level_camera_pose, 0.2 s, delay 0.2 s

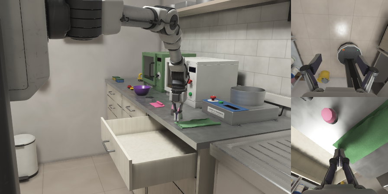R 157 363 1148, -1 100 0, 91 1 -41, 0. L -799 214 924, 0 100 0, 94 0 35, 96. Camera 1276, 0 22 98, 100 -1 0
R539591537499600500591501459000 L300554481500600500594500535096

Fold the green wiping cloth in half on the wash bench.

R539594537499600500591501459000
